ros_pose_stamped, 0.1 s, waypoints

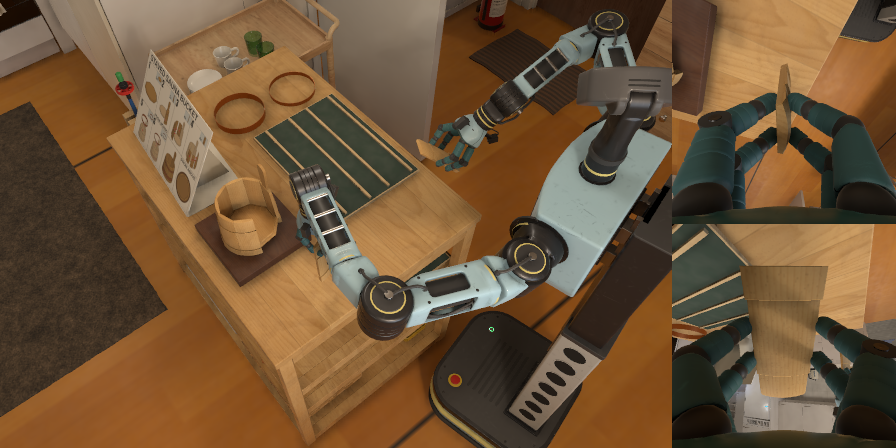R 418 -54 214, 43 52 -74, -77 64 0, 52, tips 19 -34 131, 19 34 131, -19 33 131, -19 -34 131. L 483 352 220, -4 -1 -100, -99 -17 5, 4, tips 19 9 131, 19 -11 131, -19 -11 131, -19 9 131. Base. Camera -34 841 1328, 39 -41 -82, -77 -64 -5
right_pose: {position: {x: 0.4179, y: -0.0542, z: 0.2136}, orientation: {x: -0.395, y: 0.845, z: 0.153, w: 0.327}}
right_gripper: {position: 0.0518}
right_thumb: {thumb_x: 0.0187, thumb_y: -0.0338, thumb_z: 0.1305}
right_index: {index_x: 0.0186, index_y: 0.0341, index_z: 0.1309}
right_middle: {middle_x: -0.0186, middle_y: 0.0332, middle_z: 0.1308}
right_ring: {ring_x: -0.0186, ring_y: -0.0339, ring_z: 0.1308}
left_pose: {position: {x: 0.4831, y: 0.3523, z: 0.2202}, orientation: {x: 0.764, y: -0.645, z: -0.014, w: 0.018}}
left_gripper: {position: 0.0040}
left_thumb: {thumb_x: 0.0189, thumb_y: 0.0092, thumb_z: 0.1307}
left_index: {index_x: 0.0186, index_y: -0.0110, index_z: 0.1307}
left_middle: {middle_x: -0.0186, middle_y: -0.0106, middle_z: 0.1306}
left_ring: {ring_x: -0.0186, ring_y: 0.0092, ring_z: 0.1307}
base: {forward: 0.0000, left: 0.0000, turn_left: 0.000}

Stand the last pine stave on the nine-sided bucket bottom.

right_pose: {position: {x: 0.4175, y: -0.0555, z: 0.2138}, orientation: {x: -0.397, y: 0.845, z: 0.151, w: 0.325}}
right_gripper: {position: 0.0375}
right_thumb: {thumb_x: 0.0187, thumb_y: -0.0307, thumb_z: 0.1301}
right_index: {index_x: 0.0186, index_y: 0.0280, index_z: 0.1301}
right_middle: {middle_x: -0.0186, middle_y: 0.0281, middle_z: 0.1301}
right_ring: {ring_x: -0.0186, ring_y: -0.0292, ring_z: 0.1302}
left_pose: {position: {x: 0.4826, y: 0.3509, z: 0.2210}, orientation: {x: 0.767, y: -0.641, z: -0.015, w: 0.020}}
left_gripper: {position: 0.0000}
left_thumb: {thumb_x: 0.0188, thumb_y: -0.0049, thumb_z: 0.1244}
left_index: {index_x: 0.0186, index_y: 0.0123, index_z: 0.1180}
left_middle: {middle_x: -0.0186, middle_y: 0.0126, middle_z: 0.1181}
left_ring: {ring_x: -0.0186, ring_y: -0.0130, ring_z: 0.1182}
base: {forward: 0.0390, left: 0.0578, turn_left: -0.180}
